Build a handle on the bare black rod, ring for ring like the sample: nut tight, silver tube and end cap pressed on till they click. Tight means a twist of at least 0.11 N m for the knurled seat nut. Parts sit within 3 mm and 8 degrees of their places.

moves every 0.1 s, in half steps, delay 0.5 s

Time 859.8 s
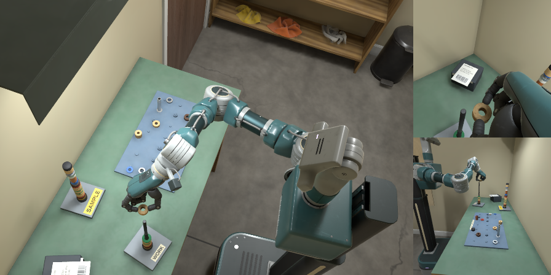C559 R477763347505591459401500488014t518526606i518567608m506545563r490543556l478541551e531754439

R507504467
R506508461
R505510465t499505498i501493497
R504516480
R504520493
R504528498
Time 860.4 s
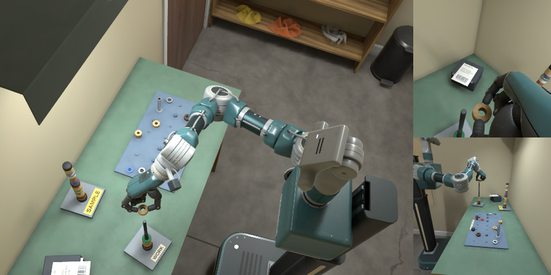C559 R477763346505591459401500488014t518526606i518567608m506545563r490543556l478541551e531754438

R501538498e508514506
R501554496
R503568497
R501580498
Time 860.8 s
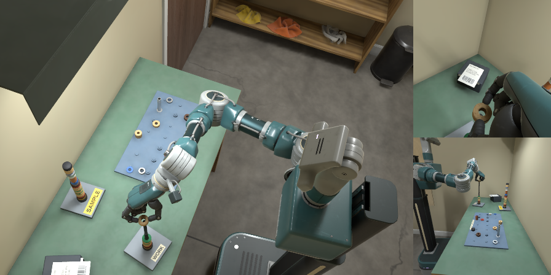C559 R478766340505591460401500488014t517526606i518567608m506545563r490543556l478541551e528755433

R501580498
R503572500
R501560498
R501546498
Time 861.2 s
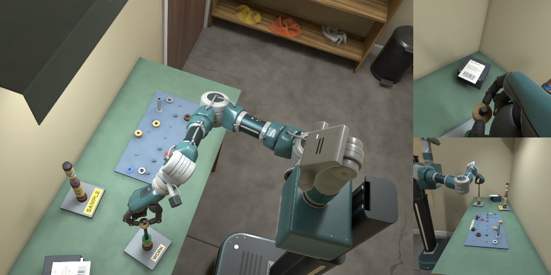C559 R478774340505591460401500488014t517526607i518566608m506545563r490543556l478541551e529759435

R503540497
R501544498
R500556497e513524500
R501544498e512516505
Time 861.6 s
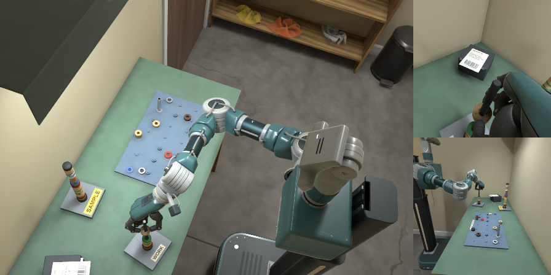C559 R478790340505591459401500488014t517526607i518567608m506545563r490543556l478541551e533768436

R501530498t500504498i501495498
R501514498t500501499i500498499
Rt500499500i500501500
Rt500498500
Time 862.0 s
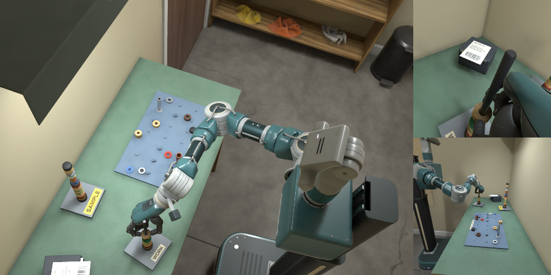C559 R478800340505591460401500488014t517526607i518566607m506545563r490543556l478541551e535774436

Rt500498500i500502500
Rt500497500i500503500
Rt499496500i499504500
Rt499497500m500499503r500499502l500499501
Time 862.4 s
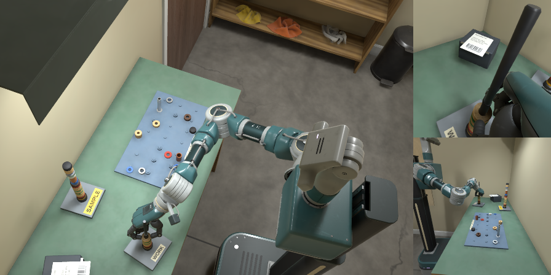C559 R478806340505591459401500488014t517526607i518566607m506545563r490543556l478541551e537776436

Rt500499500m500500506r500496503l501497503
Ri500501500m500500506r500499505l501498505
Rm500500506r500499504
Rm500499505r500501505
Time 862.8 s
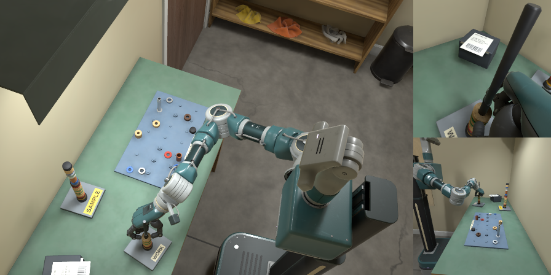C559 R478807340505591460401500488018t517524607i518569607m506545563r490543556l478541551e537776436

Rm500499504l500501503
Rr500500503
Rr500500502l500500502
R501500498m500500501l500500501
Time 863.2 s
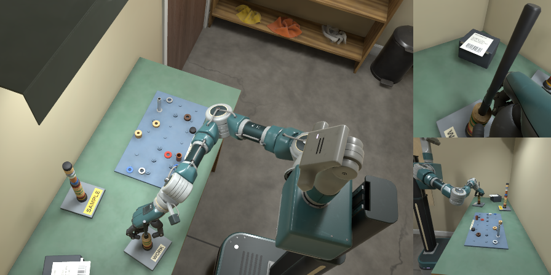C559 R478807340505591460401500488022t516521607i517572608m506544568r490540559l479539554e537776436

R499494510r500499501
R497488526t500498500i500502500r500499501l501500501
R496482546500502500500
R496482561500508500500
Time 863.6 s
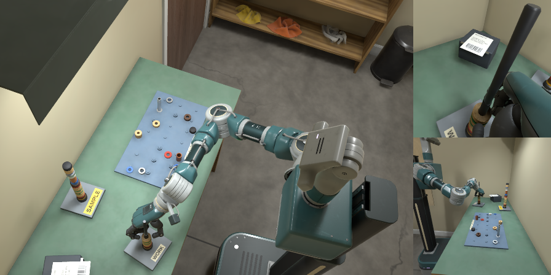C559 R478807340505591459401500488022t517521607i517572608m506543573r490541564l478540558e537776436

R497490578500524500500
R498502590500540500500
R501512595502550501500e548502543
R501512595502554501500
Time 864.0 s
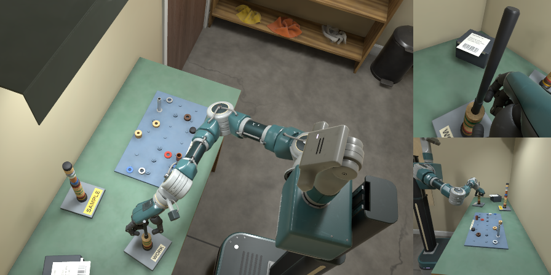C559 R477805344505591460401500488023t517520607i517573608m506543574r490540566l479540559e538776438

R503512593500556500500
R501512592501556498500
R500512594501556498500
R500512594502556501500e528500516
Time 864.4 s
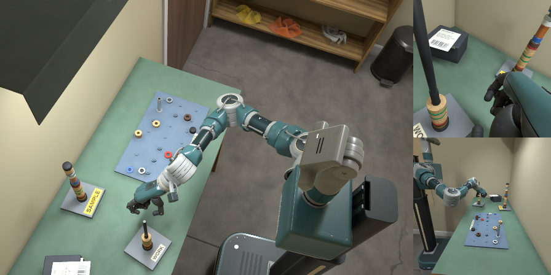C559 R476804361497591459400500509025t517519607i517574608m506543574r490540566l479539559e546774447

R501512592502554501500e526496516
R500512591501554498500
R498512592501556498500
R498512592502556501500
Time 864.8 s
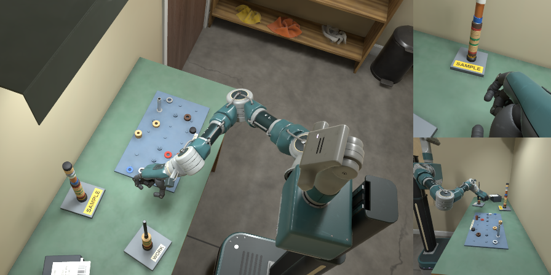C559 R476806382481591464412500547025t517519607i517574608m506543574r490540566l479539559e555776453

R500512594502554501500
R500512594501554498500e506500502
R498510592501556498500e499496502
R498510590503556500500e496500499
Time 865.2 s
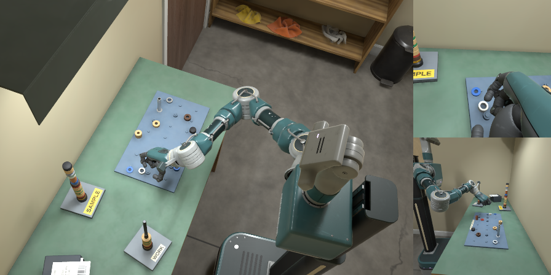C559 R476809402469591474437501578025t517519607i517574608m506543574r490540566l479539559e561776456

R498510590502556501500e494504495
R498512590502554501500e492504494
R498516590501554498500
R498520587501554498500
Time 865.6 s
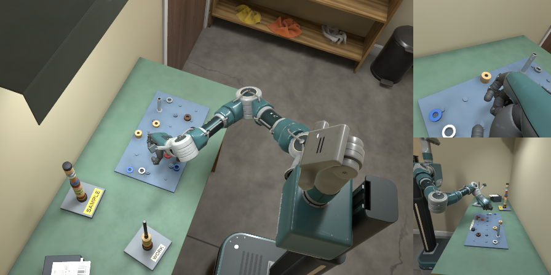C559 R475812423461591488472501596025t517519607i517574608m506543574r490540566l479539559e564777457

R497528578502552501500
R498534568502548501500
R499530548502536501500
R501522530501524498500
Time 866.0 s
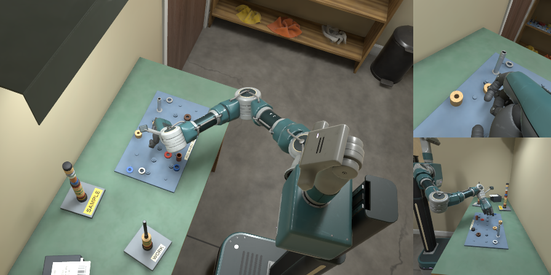C559 R475815443459591505512500599025t517519607i517574608m506543574r490540566l479539559e563777457

R503512513501512498500
R500502503502504501500
hold
hold
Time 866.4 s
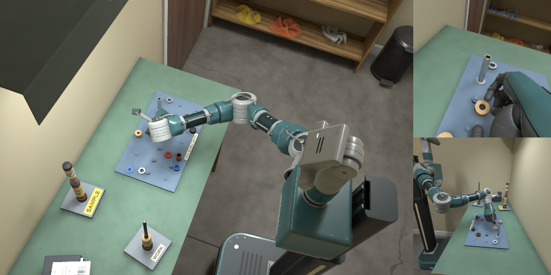C559 R475821460464591519547500588025t517519607i517574608m506543574r490540566l479539559e559780453

R506506502500500500500
R510514506
R515520507e510500506
R513522506t500503500i500497500
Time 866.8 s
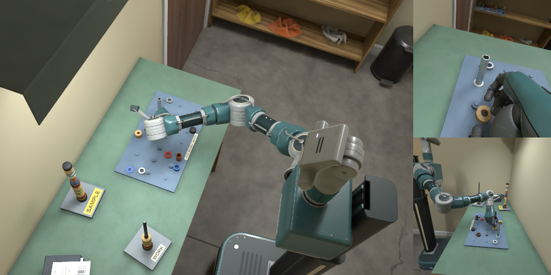C559 R475823463466591522553500585025t517519607i517574608m506543574r490540566l479539559e557781451

R507522504t501508499i501492500
R504518501t500504500i500499500
R503510497t500503499i500497499m500500498r500500499l500500499
Rt500501500i500496500m500501500r500500501l500499500
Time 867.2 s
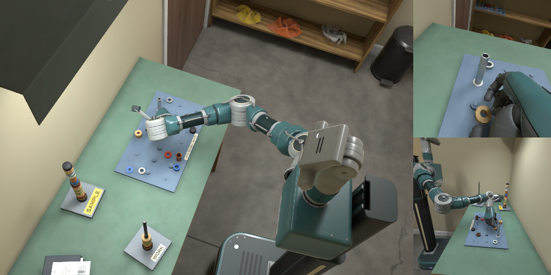C559 R476826464466591522553500585025t517519607i517574608m506543574r490540566l479539559e558781452

Rt500502500i500495500r500500501
Rt500503500i500496500m500500501l500500501
Rt500500499i500499499r500500499
Rt500503498i500497498m500500498r500500497l500501498
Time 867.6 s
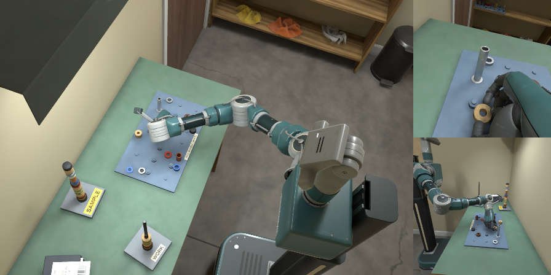C559 R477830465466591522553500585017t517524606i517570607m506543574r490540566l479539559e560782452

Rt500505498i501495497m500500497l501500497
Rm500500497r500500497l501500497
R501496498t501506499i501494498m500500497r500500497l501501497
R501486498m500500497r500500497l501500498
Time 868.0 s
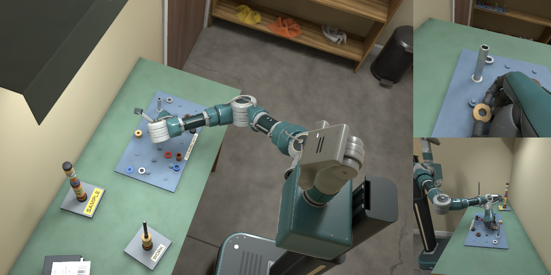C559 R477830465466591522553500585015t517526607i517567608m506544574r490540567l479539560e560782452

R501474498500498500500m500500497r500500497l500500498
R501456498500488500500m500500497r500500497l500500498
R504444493500476500500
R503436466500462500500m500500497r500501497l500501498
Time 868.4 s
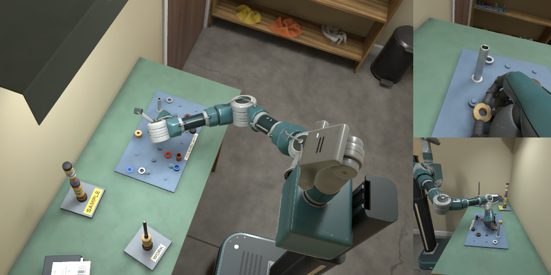C559 R477830465466591522553500585014t517526606i517567607m506544571r490540563l479539557e560782452

R504434436500452500500e522472526
R502438413500448500500m500500497l500501498e516474521
R504444404500448500500e508478515
R504446402498448499500m500501498r499501499l500501499
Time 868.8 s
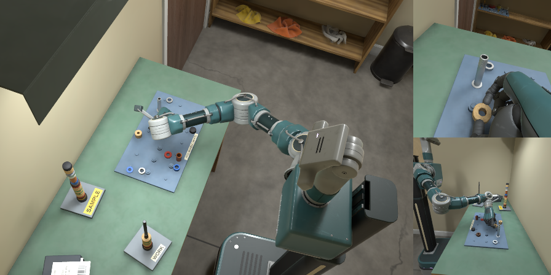C559 R477824465464591520548500587014t518526607i517567607m506544567r490540559l479540554e561781453

R504446402498448499500
R502446400500448500500
R501446402500448500500t500506498r500502499
R501446402500448500500e486480501
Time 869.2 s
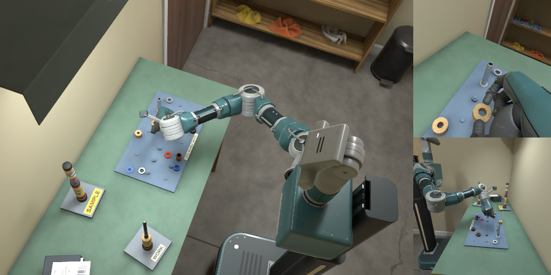C559 R477811450460591507516500599014t518526607i517567607m506544564r490541557l478541552e565775459

R501446402498448499500
R502444400498448499500
R502446400499448502500
R500446401499448502500
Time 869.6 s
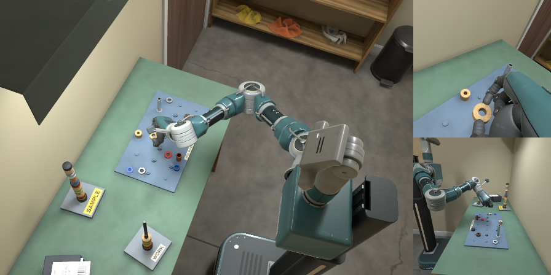C559 R477800430460591492479499598014t518526607i517567607m506545563r490541556l478542551e565772460

R500446401498448499500e465480486
R500444401498446499500
R502446400500446500500
R502446400500448500500
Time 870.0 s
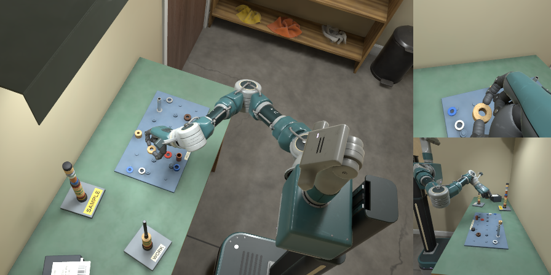C559 R477788409467592478444500583014t517526607i517567607m506545563r490543556l478542551e560769459

R501446399499448502500
R498452397499448502500
R499460395500448500500e451480459
R501470396498450499500
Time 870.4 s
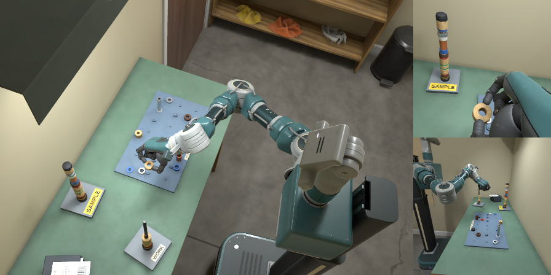C559 R477777388478592467417500556014t517526607i517567607m506545563r490543556l478542551e552765455

R501480402498454499500
R502490423500464500500
R502494447499476502500
R503498474499488502500
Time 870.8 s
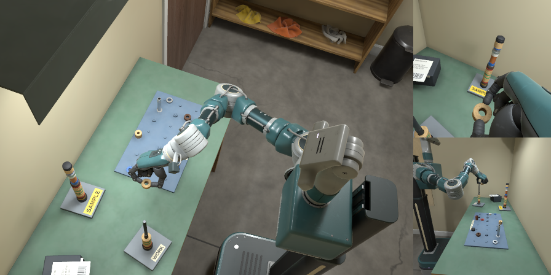C559 R477767367491592461402500521014t517526607i517567607m506545563r490543556l478542551e541762447

hold
hold
hold
R501500483
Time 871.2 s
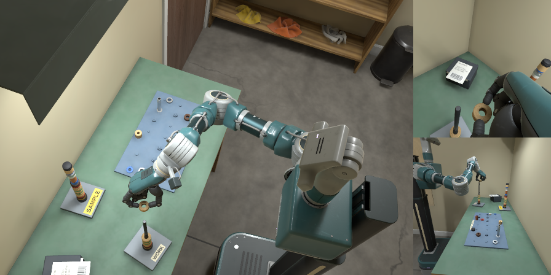C559 R477763349504592460400500491014t517526607i517567607m506545563r490543556l478542551e531759437

R504502470
R506504461
R507506464
R504510477
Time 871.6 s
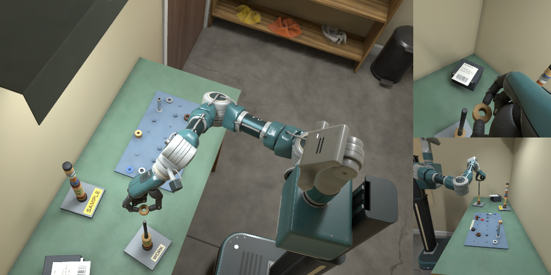C559 R478763347505591460401500488014t517526607i517567607m506545563r490543556l478542551e530759436

R502516491
R501524498
R501532498
R503546497
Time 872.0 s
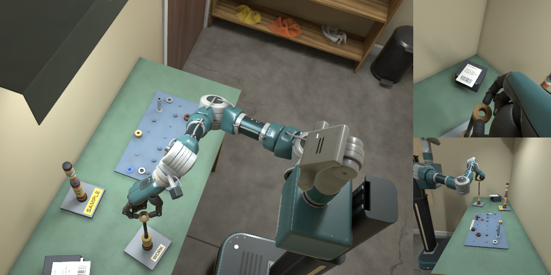C559 R478764341505591460401500488014t517526607i517567607m506545563r490543556l478542551e528759432

R503562497
R501574498
R501578498e522540511
R501574498e521536509
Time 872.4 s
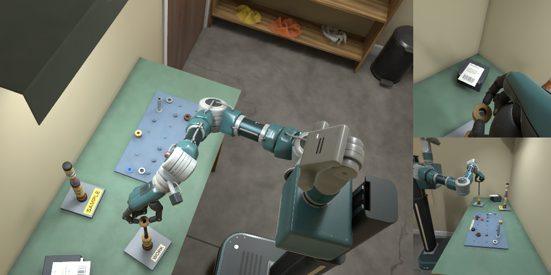C559 R478768340505591460401500488014t517526607i517567607m506545563r490543556l478542551e528761431

R501566498e519532508
R503552497
R501538498
R501536498
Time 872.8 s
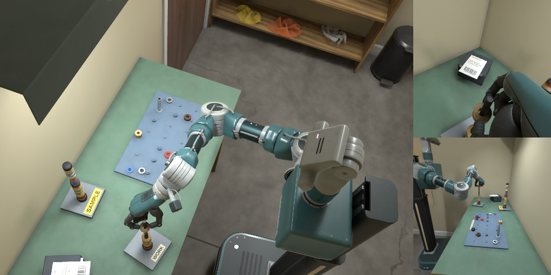C559 R478781340505591460401500488014t517526607i517567607m506545563r490543556l478542551e531768432

R501540498
R501536498
R503526497t500504498i501495499
Rt500501500i500498500
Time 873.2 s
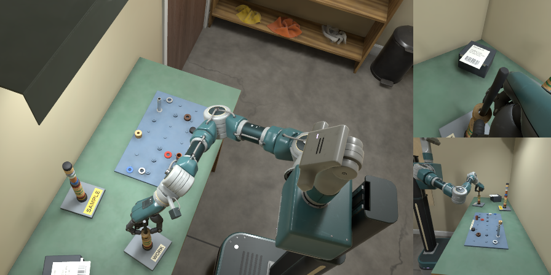C559 R478794340505591460401500488014t517526607i517567607m506545563r490543556l478542551e535775433

R501504498t500499500i500501500
R501500498t500498500
Rt500498500i500502500
Rt500497500i500502500
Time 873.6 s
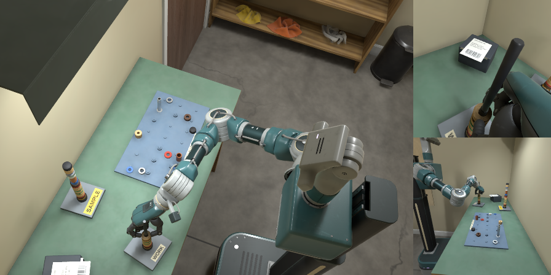C559 R478801340505591460401500488014t517526607i517567607m506545563r490543556l478542551e537779434

Rt499496500i499504500
Rt499497500m500499504r500499502l500499501
Rm500498507r500498506l500499503
Rm500499509r500499505l500498503
